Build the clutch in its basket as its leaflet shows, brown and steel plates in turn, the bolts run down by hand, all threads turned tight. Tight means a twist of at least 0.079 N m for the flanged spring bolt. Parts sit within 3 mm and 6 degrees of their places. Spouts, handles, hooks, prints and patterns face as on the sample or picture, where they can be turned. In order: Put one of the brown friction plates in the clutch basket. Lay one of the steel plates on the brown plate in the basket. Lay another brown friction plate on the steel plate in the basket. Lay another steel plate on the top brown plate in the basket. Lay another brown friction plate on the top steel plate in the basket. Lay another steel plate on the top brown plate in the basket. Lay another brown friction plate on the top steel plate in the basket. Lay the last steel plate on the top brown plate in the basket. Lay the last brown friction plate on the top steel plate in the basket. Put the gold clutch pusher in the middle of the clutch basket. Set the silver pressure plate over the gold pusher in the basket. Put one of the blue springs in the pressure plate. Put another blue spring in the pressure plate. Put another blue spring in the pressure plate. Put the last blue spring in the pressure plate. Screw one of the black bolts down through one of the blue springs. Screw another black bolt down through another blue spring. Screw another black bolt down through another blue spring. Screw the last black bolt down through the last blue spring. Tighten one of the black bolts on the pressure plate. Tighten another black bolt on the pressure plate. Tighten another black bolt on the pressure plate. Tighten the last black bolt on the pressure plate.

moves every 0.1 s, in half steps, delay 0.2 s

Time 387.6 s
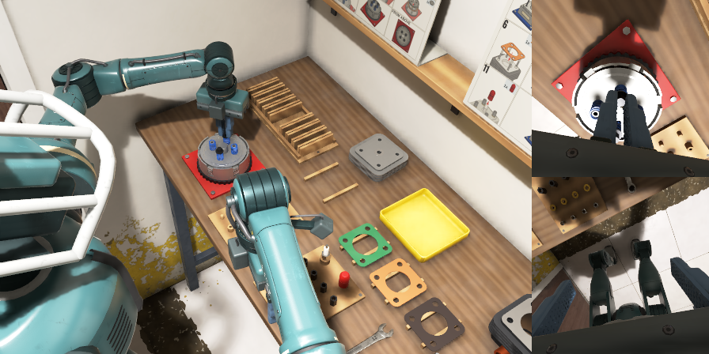C549 R497691365500600500532500405110e513652293 L474740496501600500594499467009e400691483

hold
hold
L500496500
L500484500
L500472496500494500506
L504474482500474500500
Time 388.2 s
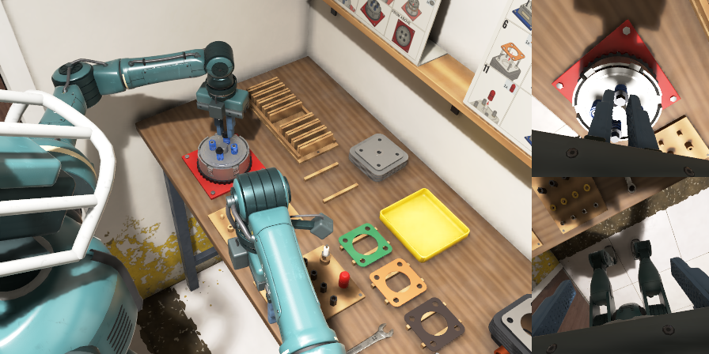C549 R497691365500600500532500405110e513652293 L474739496501600500594499467016e400691483

L508482465500452500500
L513490449500432500500
L516496439500418500500
L517500433498412500500
L517502433498410500500
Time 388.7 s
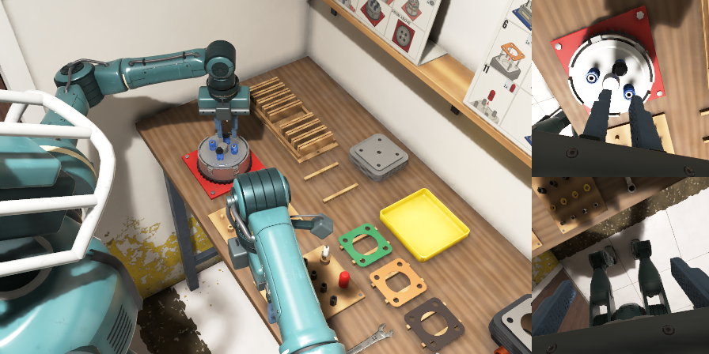C549 R497691365500600500532500405110e513652293 L476734488500600501600499507022e401691483

L517502435498408500500
L517504435498408500500
L517510433498410500500
L519518434500410500500e531520493
L517524433500408500500
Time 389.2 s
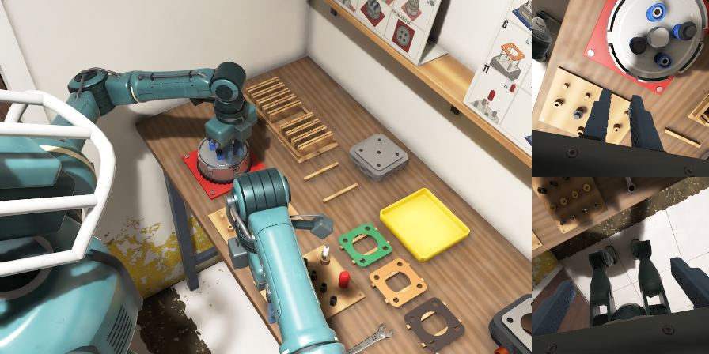C549 R497691365500600500532500405110e513652293 L480735470500600500562500578022e407696483

L517528435498408500500
L517532435498410500500
L516532437498414500500
L514530445498424500500
L510530457498440500500
